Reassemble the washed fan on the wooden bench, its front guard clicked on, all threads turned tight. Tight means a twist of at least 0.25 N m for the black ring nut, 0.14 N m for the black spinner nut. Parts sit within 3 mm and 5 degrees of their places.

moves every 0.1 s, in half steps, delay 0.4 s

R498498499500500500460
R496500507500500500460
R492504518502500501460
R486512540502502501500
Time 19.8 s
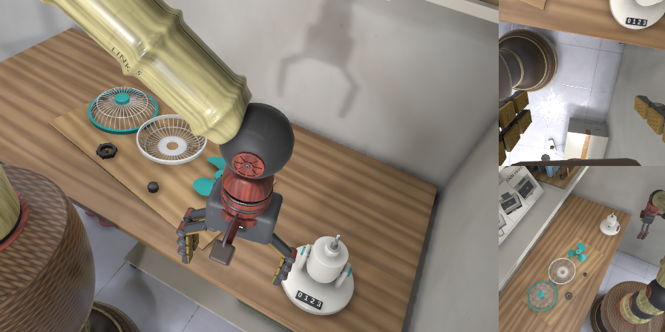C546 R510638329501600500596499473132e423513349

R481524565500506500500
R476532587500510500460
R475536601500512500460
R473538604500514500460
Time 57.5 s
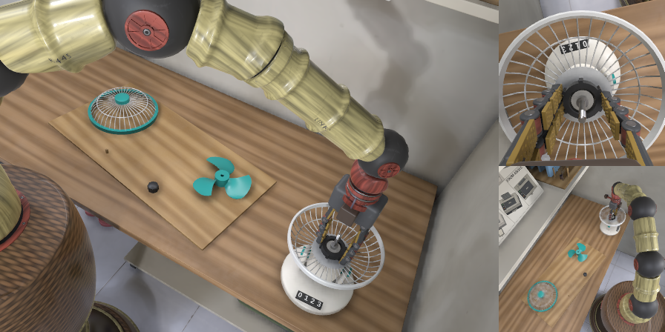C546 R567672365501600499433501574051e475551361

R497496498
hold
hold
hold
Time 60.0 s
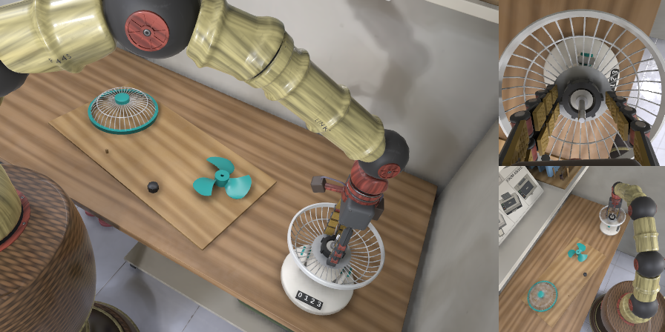C546 R567672366500600500497500400065e475551361

R497496498500382500500
R498496499501382498500
R497496498501382498500
R497496498501382498500
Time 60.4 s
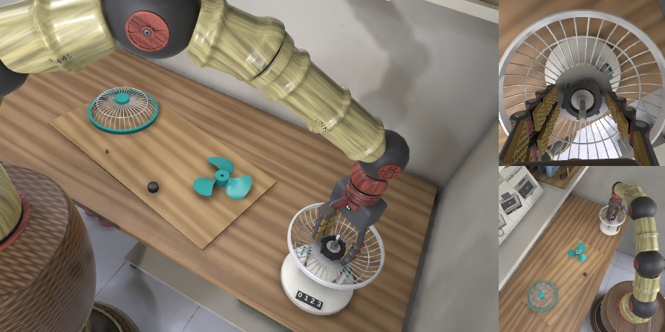C546 R567672366500600500571500430065e475551361

R497496498502382501480
R498496499502384501500
R498496499500390500500
R497498498501428498500
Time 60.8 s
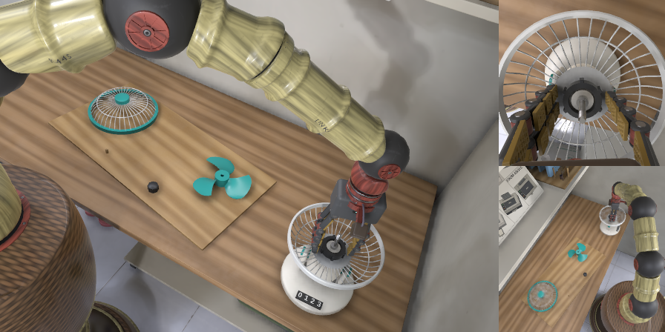C546 R567672365500600500600500504065e475550361

R496496500501470498500
hold
R497496498500500500500
hold
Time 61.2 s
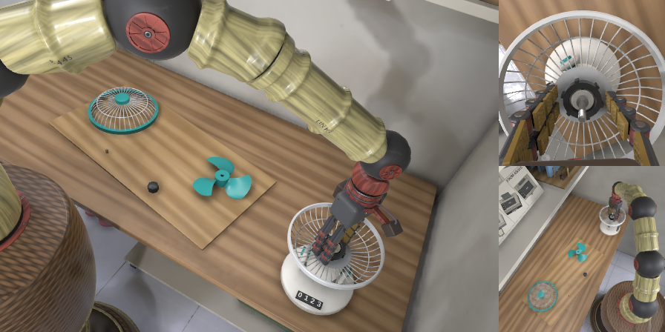C546 R567672366500600500569500573061e475551361

hold
R497496498500500500490
hold
hold
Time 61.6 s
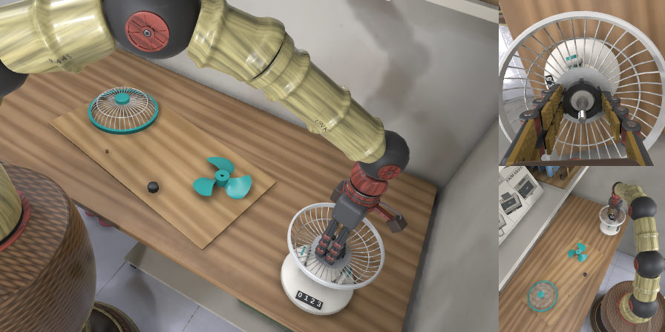C546 R567672366500600500564500576052e475551361

R497496498500544500500
R497498498500588500500
R497498498500614500500
R497498498499614502500
R497498498499614502500
R497498498497614501500
